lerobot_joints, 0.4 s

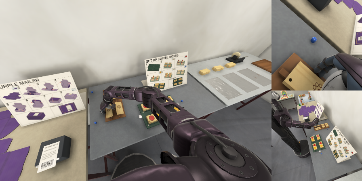R joints 63 9 -87 61 81 -56 -38, 506 54 26, -2 -24 -97, 7 97 -24, 61, tips 12 2 105, 20 75 105, 5 76 105, -8 34 55, -18 33 50. Torso joints 708. Base. Camera 124 -27 646, 62 -22 -75, -33 -94 0
{"j1.pos": 62.7, "j2.pos": 9.5, "j3.pos": -87.3, "j4.pos": 61.0, "j5.pos": 81.4, "j6.pos": -56.5, "j7.pos": -38.2, "grip.pos": 75, "thumb_x.pos": 12.4, "thumb_y.pos": 2.2, "thumb_z.pos": 104.8, "index_x.pos": 19.7, "index_y.pos": 75.4, "index_z.pos": 105.3, "middle_x.pos": 5.0, "middle_y.pos": 75.8, "middle_z.pos": 104.9, "ring_x.pos": -8.5, "ring_y.pos": 34.0, "ring_z.pos": 55.3, "little_x.pos": -17.8, "little_y.pos": 33.0, "little_z.pos": 49.8, "t1.pos": 707.8, "forward.pos": 0.0, "left.pos": 0.0, "turn_left.pos": 0.0}

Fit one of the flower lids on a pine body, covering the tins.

{"j1.pos": 62.7, "j2.pos": 9.4, "j3.pos": -87.4, "j4.pos": 60.9, "j5.pos": 81.3, "j6.pos": -56.5, "j7.pos": -38.1, "grip.pos": 44, "thumb_x.pos": 13.0, "thumb_y.pos": 13.2, "thumb_z.pos": 104.3, "index_x.pos": 19.7, "index_y.pos": 67.8, "index_z.pos": 105.3, "middle_x.pos": 5.0, "middle_y.pos": 67.2, "middle_z.pos": 105.0, "ring_x.pos": -8.5, "ring_y.pos": 34.0, "ring_z.pos": 54.8, "little_x.pos": -17.5, "little_y.pos": 33.0, "little_z.pos": 49.8, "t1.pos": 707.7, "forward.pos": 0.0, "left.pos": 0.0, "turn_left.pos": 0.0}
